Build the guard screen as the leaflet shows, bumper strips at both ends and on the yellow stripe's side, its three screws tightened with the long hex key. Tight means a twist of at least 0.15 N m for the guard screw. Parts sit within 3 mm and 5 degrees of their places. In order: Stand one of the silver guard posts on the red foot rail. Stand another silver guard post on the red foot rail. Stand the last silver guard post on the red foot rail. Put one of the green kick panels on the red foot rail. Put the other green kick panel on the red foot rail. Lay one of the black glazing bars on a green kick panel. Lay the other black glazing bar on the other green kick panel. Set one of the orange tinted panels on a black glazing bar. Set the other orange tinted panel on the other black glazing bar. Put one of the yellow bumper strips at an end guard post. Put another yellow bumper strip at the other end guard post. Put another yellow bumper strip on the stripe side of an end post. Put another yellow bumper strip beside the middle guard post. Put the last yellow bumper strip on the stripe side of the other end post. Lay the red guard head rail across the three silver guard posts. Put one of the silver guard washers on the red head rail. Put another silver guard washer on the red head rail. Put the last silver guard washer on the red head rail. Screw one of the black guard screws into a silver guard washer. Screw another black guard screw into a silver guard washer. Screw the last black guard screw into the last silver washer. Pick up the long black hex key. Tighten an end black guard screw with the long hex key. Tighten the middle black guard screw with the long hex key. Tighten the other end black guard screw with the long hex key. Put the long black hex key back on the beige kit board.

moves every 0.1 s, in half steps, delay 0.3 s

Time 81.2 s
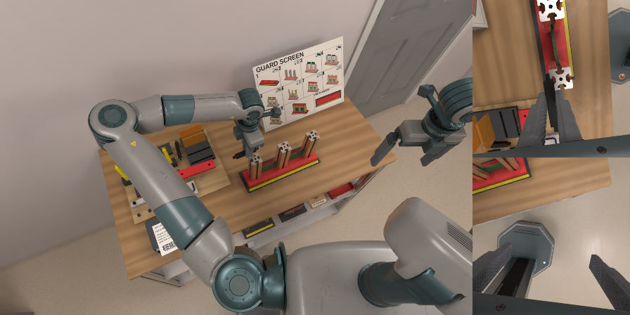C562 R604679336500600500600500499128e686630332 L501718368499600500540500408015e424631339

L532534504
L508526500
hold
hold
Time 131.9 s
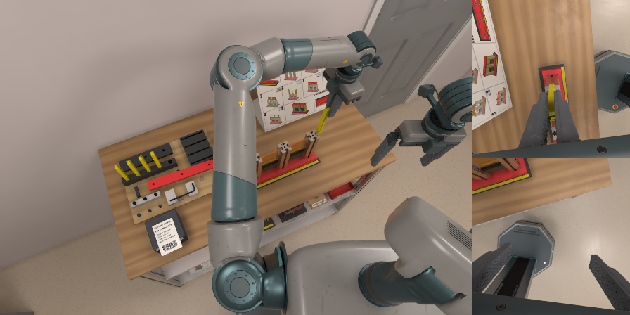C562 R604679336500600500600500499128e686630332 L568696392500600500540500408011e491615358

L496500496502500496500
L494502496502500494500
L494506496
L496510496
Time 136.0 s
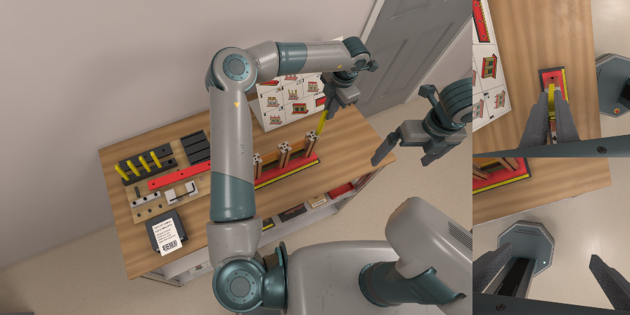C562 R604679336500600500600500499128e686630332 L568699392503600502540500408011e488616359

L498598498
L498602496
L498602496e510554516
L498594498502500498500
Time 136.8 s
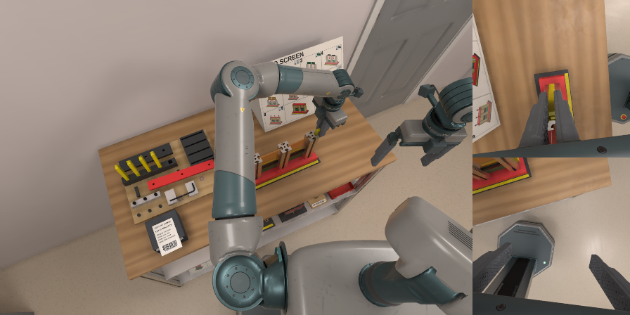C562 R604679336500600500600500499128e686630332 L568729392503600502540500409011e490631364

L498508498
hold
hold
L498500498500500500515
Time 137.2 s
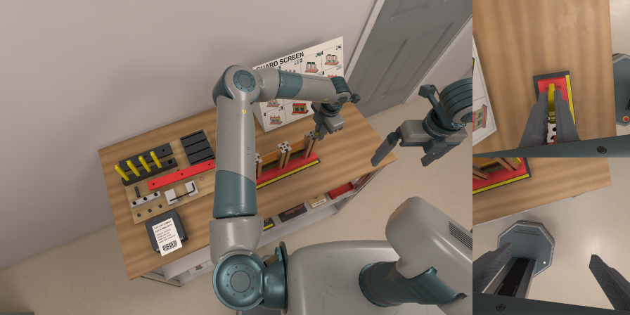C562 R604679336500600500600500499128e686630332 L568734392503600502540500409011e490635365

hold
hold
hold
L498494496
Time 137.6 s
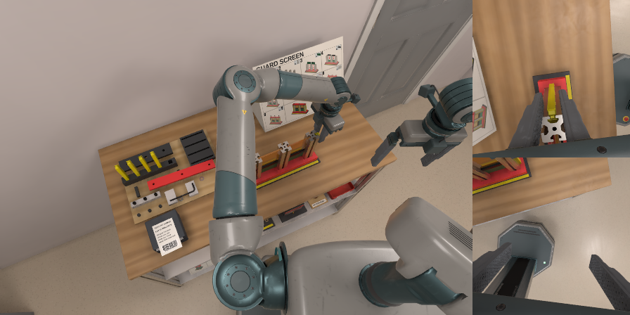C562 R604679336500600500600500499128e686630332 L568734392503600502540500409026e491635365

L498482496
L498462498
L498430498
L494402496
L476388492500494500500
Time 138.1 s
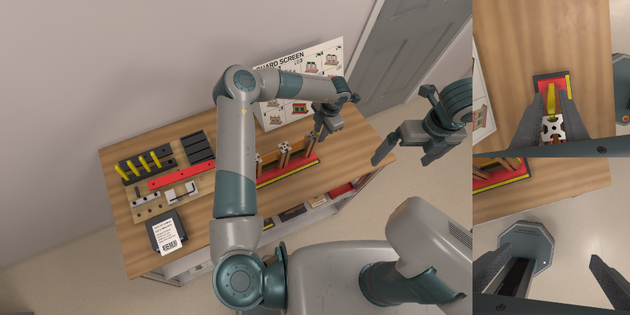C562 R604679336500600500600500499128e686630332 L568733392503600502540500409026e491635365

L454392488500488500500
L420424485500482500500
L394462481500476500500e408464475
L376492477498472500500e396478473
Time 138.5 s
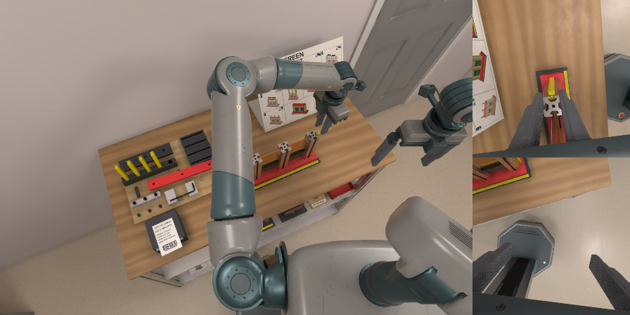C562 R604679336500600500600500499128e686630332 L566716391503600502542501409026e488626362

L372506475498470500500e394490471
L372510475498470500500e394496467
L374512475498470502500
L374512475498470502500
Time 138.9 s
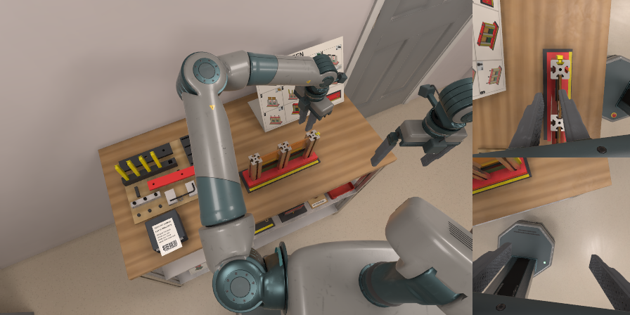C562 R604679336500600500600500499128e686630332 L547709388503600503555501417026e471618357

L374512473498470502500
L372514473498470500500
L372512475498470500500e404510445
L372512475498470502500e406510439
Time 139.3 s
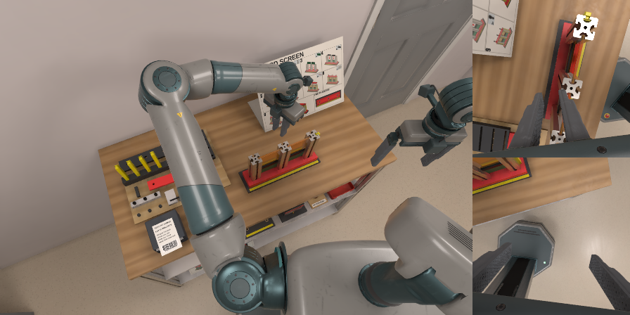C562 R604679336500600500600500499128e686630332 L524712384502600503570500429026e451617350

L374512475500470502500e412514437
L376514473500472502500e412520433
L376512475498472502500e410538431
L376512475498470502500e408554427
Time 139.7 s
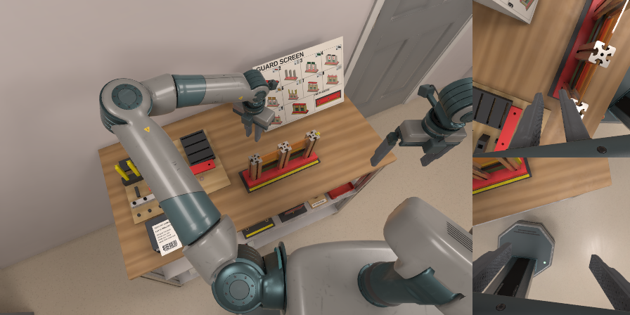C562 R604679336500600500600500499128e686630332 L501714380502600502582500443026e432619340

L374512475498470500500e415552423
L374514475500470500500e423546419
L376512475500470502500e429554418
L376512475498470502500
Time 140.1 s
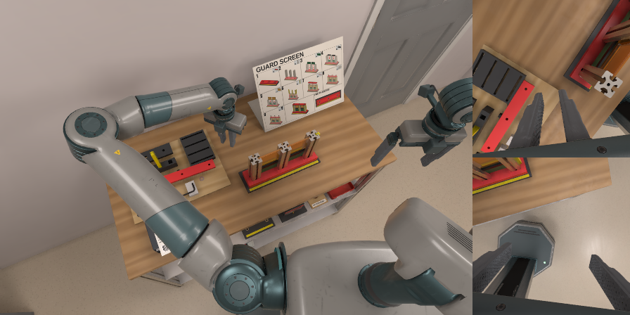C562 R604679336500600500600500499128e686630332 L479717376501600502591499460026e415625326

L376512475498470502500
L374512475500470502500
L376514475500470502500
L376512475500470502500
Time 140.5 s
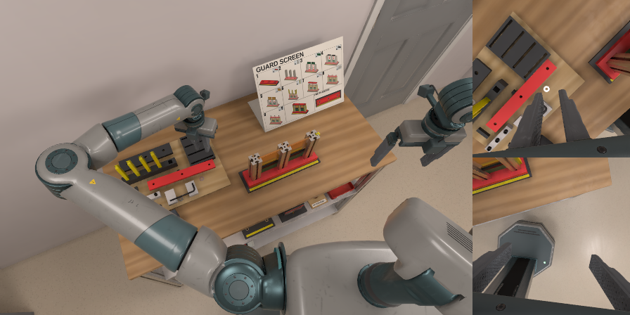C562 R603679336500600500600500499128e686630332 L456719372501600502597499477026e400635310

L378512475498470502500
L376512475498470502500
L376512475500470502500
L376512475500470502500
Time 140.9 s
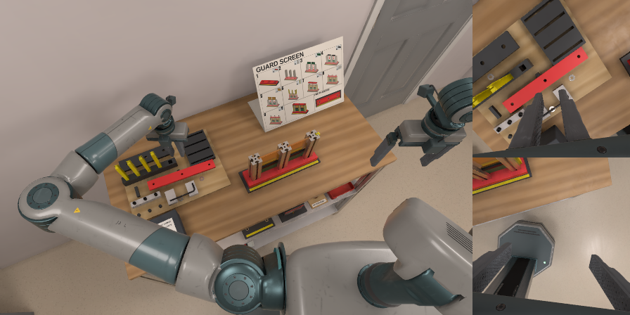C562 R603679336500600500600500499128e686630332 L433722368501600502600499496026e392643295

L376510475500472502500
L376510475498472502500
L378512475498470502500
L380512477500470502500
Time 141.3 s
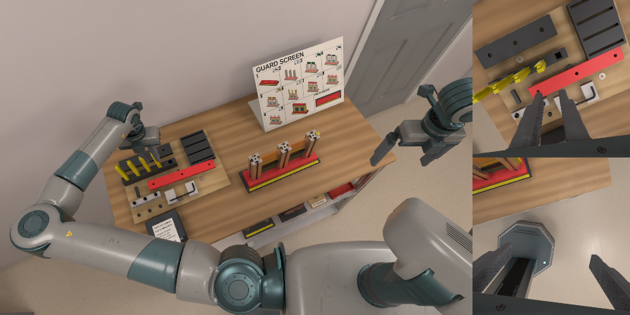C562 R603679336500600500600500499128e686630332 L410725364501600501599499515026e388650282

L388510477500472504500
L412512481500480504500
L444510486500486502500
L474506494
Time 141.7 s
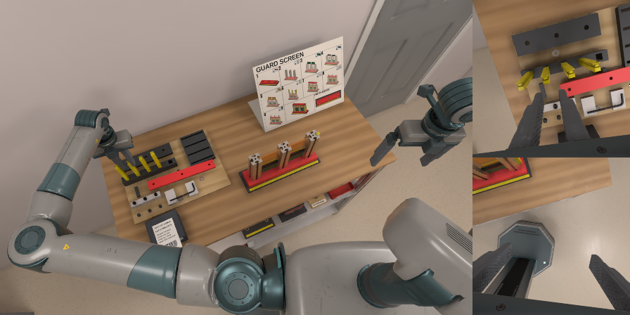C562 R603679336500600500600500499128e686630332 L387727360501600500594499533026e386654275

hold
L500498500500500502500
hold
hold
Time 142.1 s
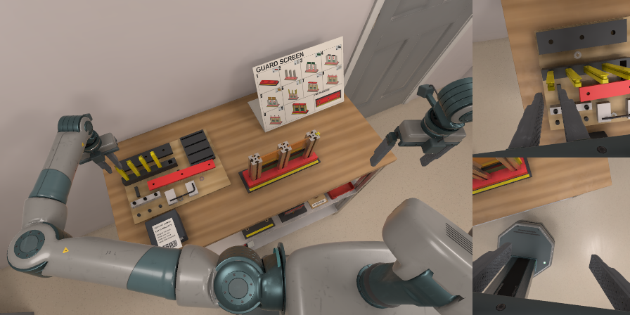C562 R603679336500600500600500499128e686630332 L377730358500600500591500541026e386655273

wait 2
L504496498
L506496500
L506496500
hold
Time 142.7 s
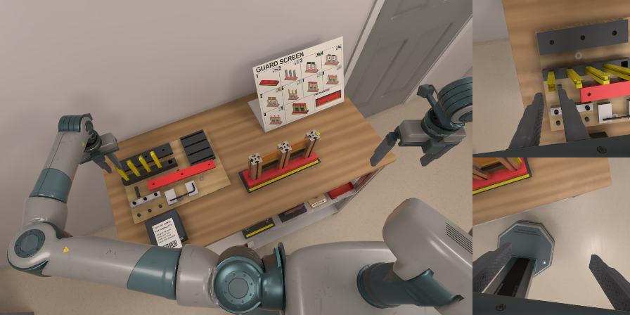C562 R603679336500600500600500499128e686630332 L377730358500600500591500541026e386655273

L504496498
hold
hold
L502510502496500498500
L500524504492500498500
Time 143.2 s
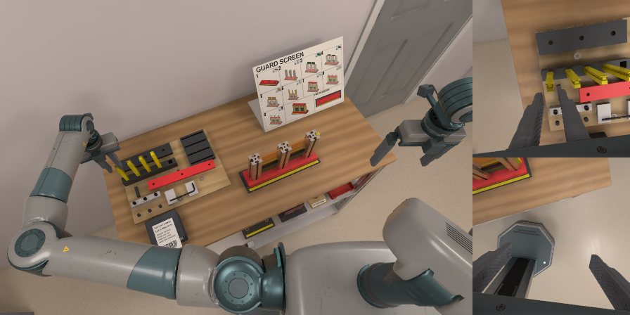C562 R603679336500600500600500499128e686630332 L377729359500600500591500541026e386655274

L500544504492500498500
L502556500
L502548498
L502528496
L502510496
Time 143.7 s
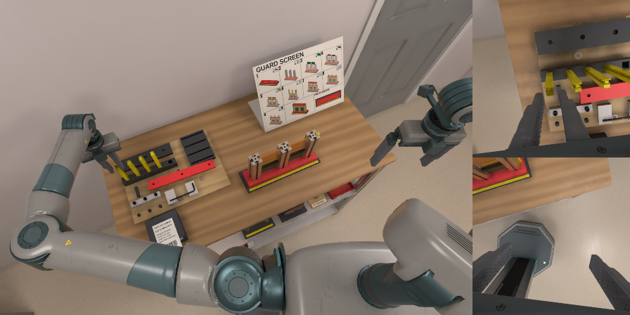C562 R603679336500600500600500499128e686630332 L377734359501600496591501541026e387654278

hold
hold
L502496500500500500474
hold
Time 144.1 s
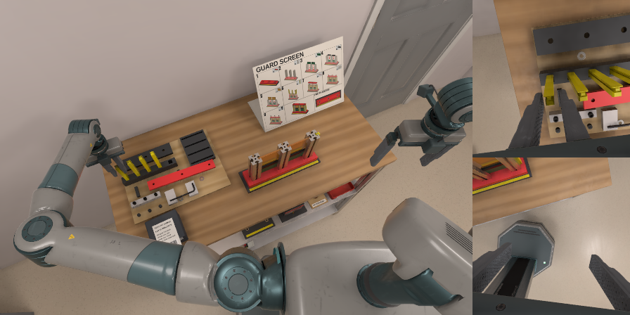C562 R603679336500600500600500499128e686630332 L377741359501600496591501541026e387655279

hold
hold
L502494498
L502480498
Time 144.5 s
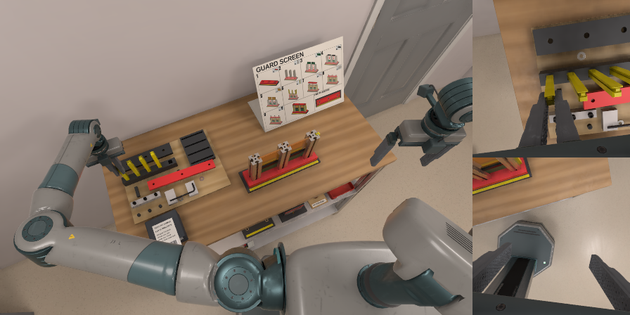C562 R603679336500600500600500499128e686630332 L377741359501600496591501541011e387655279

L502460498
L502428498
L502400496
L502380498
L504372496
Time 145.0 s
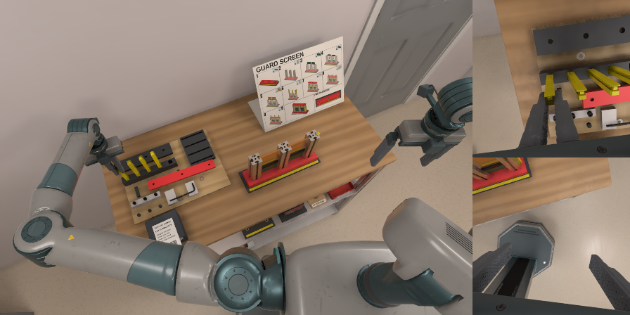C562 R603679336500600500600500499128e686630332 L377738359501600496591501541011e387655279

L508368498498502500500
L518372498498506500500
L546390500500518500500
L578416497500528500500
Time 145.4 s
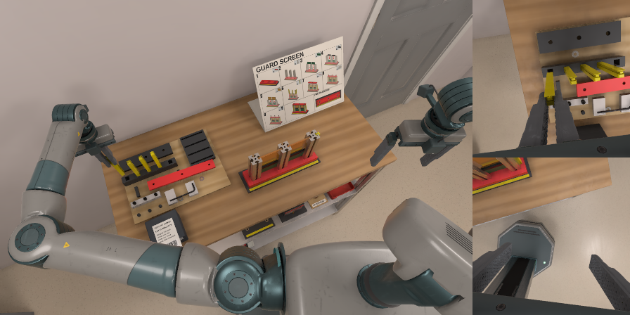C562 R603679336500600500600500499128e686630332 L377719359501600496591500541011e386653277

L600450497500538500500e504480510
L612474497500542500500
L616490499500544498500
L618496499500544498500
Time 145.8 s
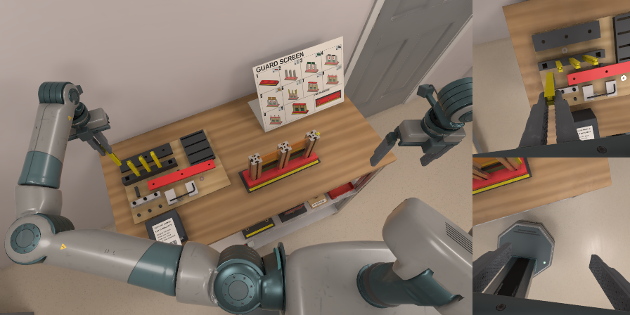C562 R603679336500600500600500499128e686630332 L384699360501600497595501532011e387649278

L618500499500544496500
L616500499500544496500
L618500497500544496500
L618498499502544498500e512474538
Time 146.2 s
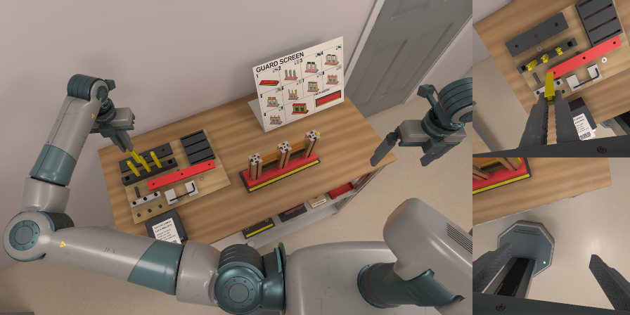C562 R603679336500600500600500499128e686630332 L404695360499600497600501506011e387647280

L618498497502544498500
L618498499502544498500
L618498497500544496500
L618498499500544496500
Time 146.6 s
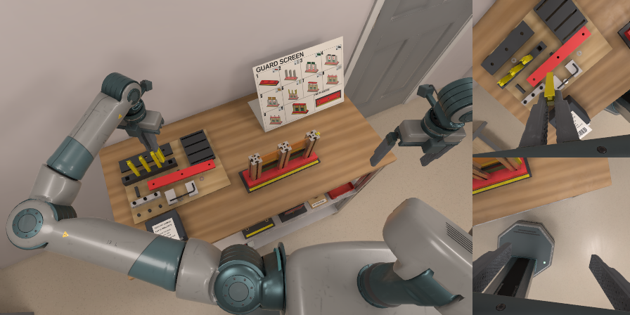C562 R603679336500600500600500499128e686630332 L424696360499600497598501478011e389644286

L618498499500544496500e530464566
L618500499500544498500
L618498497502544498500
L618498497502544498500
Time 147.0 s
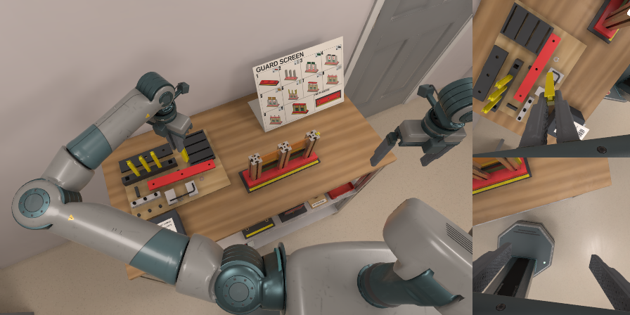C562 R603679336500600500600500499128e686630332 L445695360499600498588500453011e393639295

L616498499502544498500e551466578
L616500499500544498500e559466582
L616498499500544498500e561468580
L612498497500542496500e565476578
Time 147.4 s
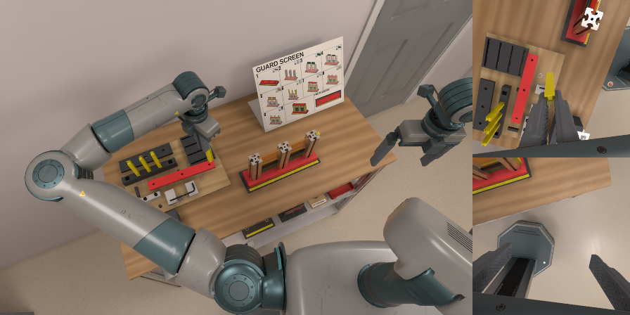C562 R603679336500600500600500499128e686630332 L466695360499600500572501430011e400633308

L590496497500534496500e554482562
L564498498500524498500e540486544
L534498498
hold
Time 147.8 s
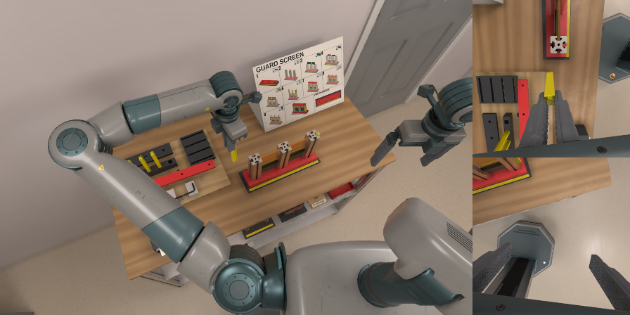C562 R604679336500600500600500499128e686630332 L487695360499600500550500413011e411626322

hold
hold
hold
hold
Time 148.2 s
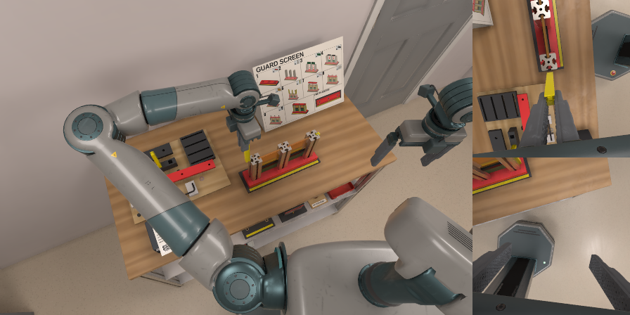C562 R604679336500600500600500499128e686630332 L495695360500600500541500409011e416624328

L498500496
hold
hold
hold
hold
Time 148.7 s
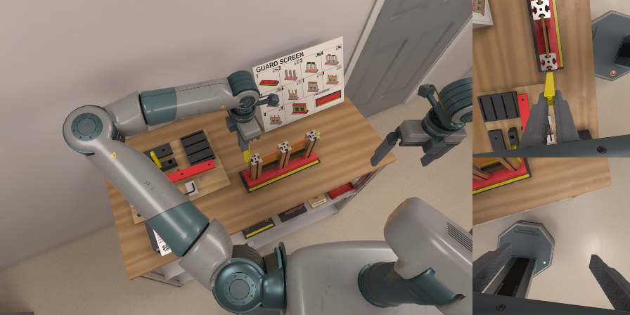C562 R604679336500600500600500499128e686630332 L495695360500600500541500409011e416624328

L510500502
L518502506500502500500
L518504506
L514504506
L508508502
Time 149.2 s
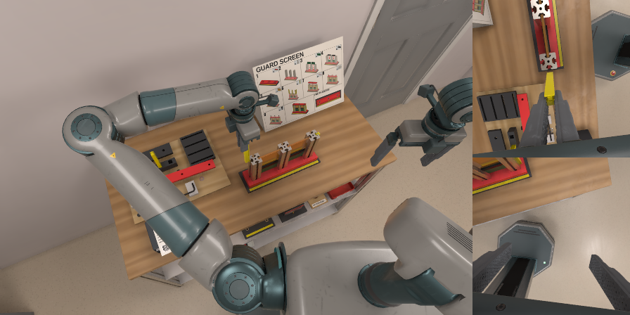C562 R604679336500600500600500499128e686630332 L495695360500600500541500409011e416624328

L504510498
L500512496
L500510498
L500506498
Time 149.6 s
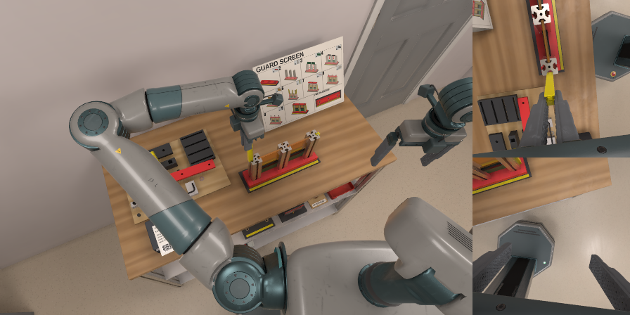C562 R604679336500600500600500499128e686630332 L498697361500600500540500408011e418625330

hold
hold
hold
L500512498
